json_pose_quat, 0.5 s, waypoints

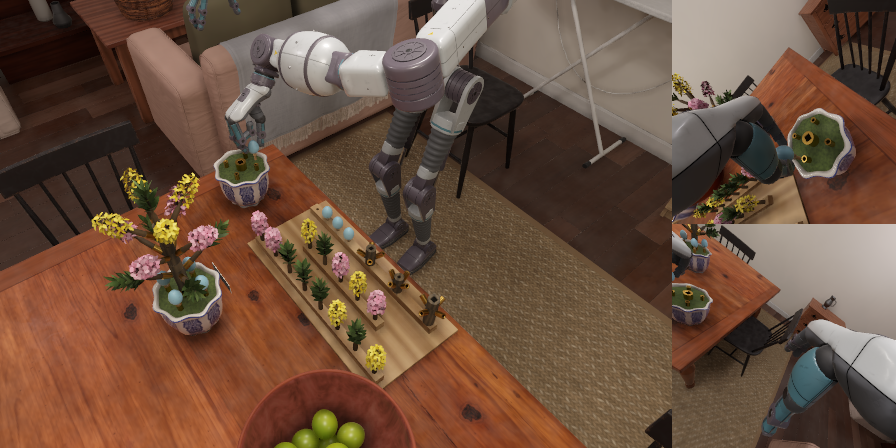R 469 -505 1114, 0 0 -100, 100 0 0, 119, tips 21 -14 152, 30 130 154, 6 130 155. L 665 -65 972, 1 26 -96, -100 7 1, 13, tips 21 -35 153, 23 -81 155, 9 -54 83. Base. Camera 1184 900 1866, -42 -50 -76, -75 66 -1
{"right": {"position": [0.469, -0.505, 1.114], "rotation": [0.001, -0.707, -0.707, 0.002], "gripper": 0.119, "thumb": [0.021, -0.014, 0.152], "index": [0.030, 0.130, 0.154], "middle": [0.006, 0.130, 0.155]}, "left": {"position": [0.665, -0.065, 0.972], "rotation": [0.096, -0.675, 0.726, 0.093], "gripper": 0.013, "thumb": [0.021, -0.035, 0.153], "index": [0.023, -0.081, 0.155], "middle": [0.009, -0.054, 0.083]}, "base": [0.000, 0.000, 0.000]}

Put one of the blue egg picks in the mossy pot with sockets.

{"right": {"position": [0.468, -0.504, 1.114], "rotation": [0.001, -0.707, -0.707, 0.001]}, "left": {"position": [0.666, -0.065, 0.969], "rotation": [0.096, -0.675, 0.726, 0.089], "gripper": 0.000, "thumb": [0.022, -0.040, 0.152], "index": [0.024, -0.077, 0.154], "middle": [0.009, -0.054, 0.084]}}
